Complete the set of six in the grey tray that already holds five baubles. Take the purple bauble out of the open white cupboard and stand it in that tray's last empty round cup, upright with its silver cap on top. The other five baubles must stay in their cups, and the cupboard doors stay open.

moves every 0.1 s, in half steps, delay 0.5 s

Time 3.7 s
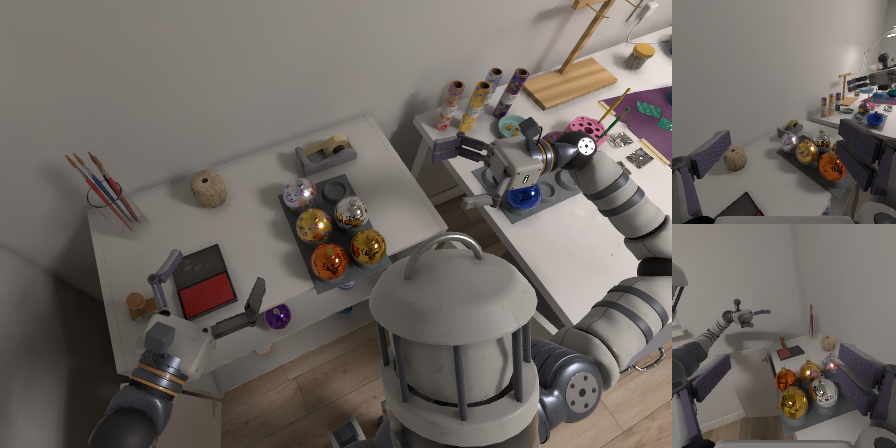C562 R549630341402507479481520596120e647649305 L459630298531507595594509468120e422652184

hold
R501492498 L501492498
R501474496502500501500e501476496 L501474496502500501500e499486502
R501456496e502454494 L501456496e499470502
R501446496502500501500e502442494 L501446496502500501500e499458504
R500454500e500444494 L500454500e499460502
R499464502e500448494 L500466500e500462500
R499480504e502452492 L499480504498500499500e501464496
R498496506498500499500e502458492 L496496505e504470495
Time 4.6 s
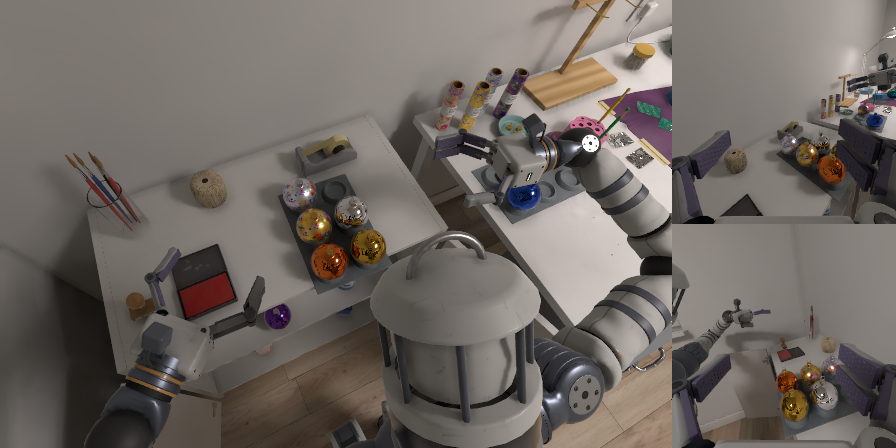C562 R549625340402507479481519596120e647644305 L459624297531506595594510468120e422649184

R498506506 L497504503498500499500
hold
L500502500
hold
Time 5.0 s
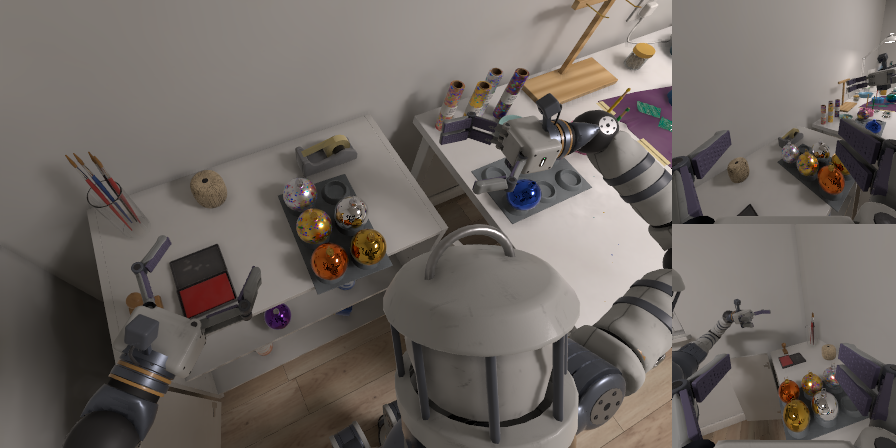C562 R549617340402507479481519596120e647633303 L460617297532506595594510468120e422641184

R499498498500500500490
R488504490502500499500
R473512480504500499500
R457520469509500498500e498508508
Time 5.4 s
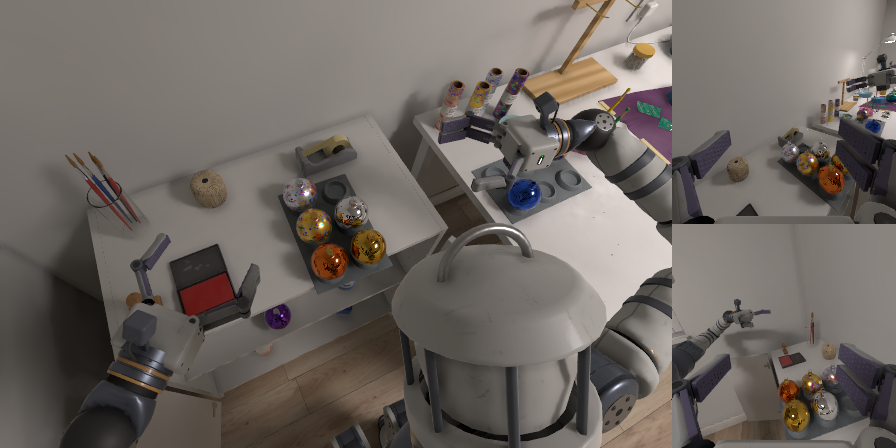C562 R549618341402507479481520596120e647630303 L459617298532507595594510468120e422639183

R447528462511500499500e495510511
R434536454511498499500e492506514
R424540445513498498500
R419546441515498498500
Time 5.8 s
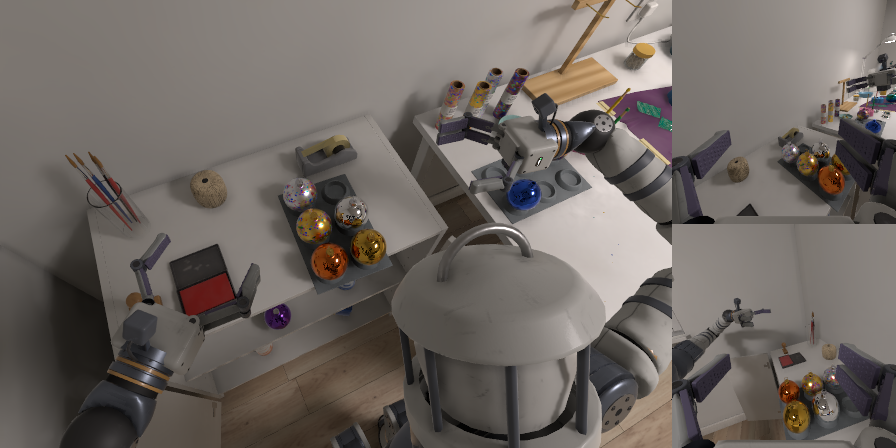C562 R546619339403508479481518596117e647630303 L459617298532507595594510468120e422639183

R422544440515500498500
R420550439514500496500
R420552437512500495500
R422554440510500495500
